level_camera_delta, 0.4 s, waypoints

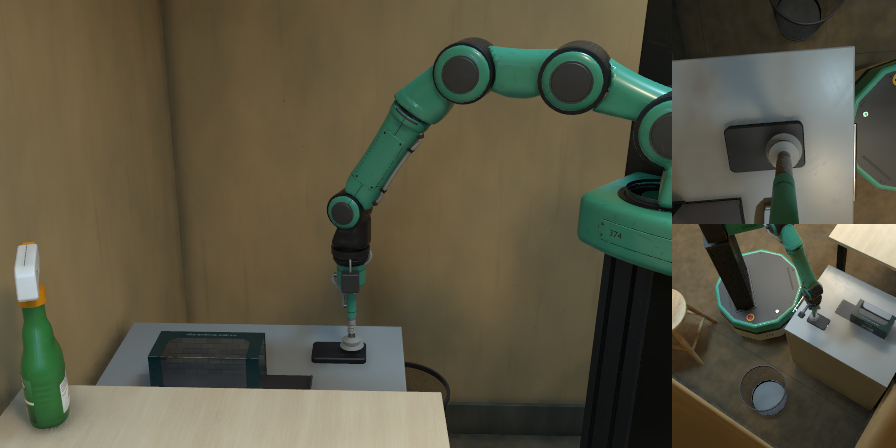R 27 713 1258, 1 100 -1, 100 -1 -4, 0. Camera 736, 0 35 94, 100 0 0

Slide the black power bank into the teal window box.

R501511499501500501500
